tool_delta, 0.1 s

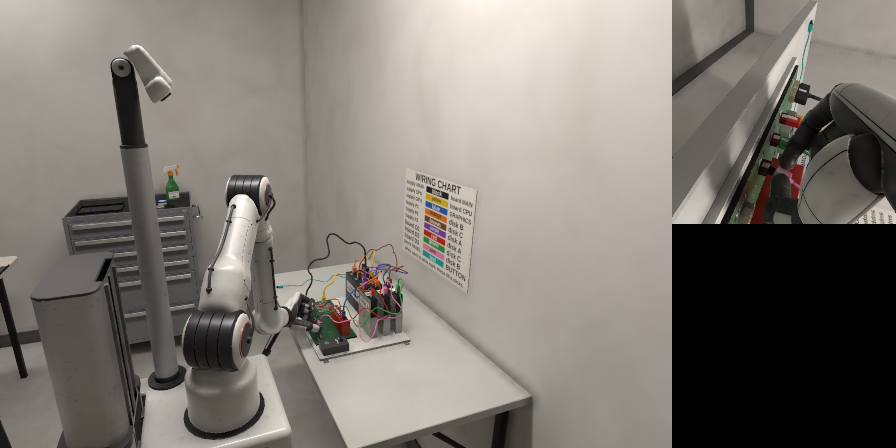R -65 772 1315, 80 48 36, -39 -3 92, 0, tips 26 50 156, 26 79 157, 9 64 89, -14 62 79, -31 59 72. Base. Camera 814, 0 29 96, 100 1 0

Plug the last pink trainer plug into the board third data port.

R500501499503495493499t505521489i503484491m500500499r499500500l500500500 B500500500
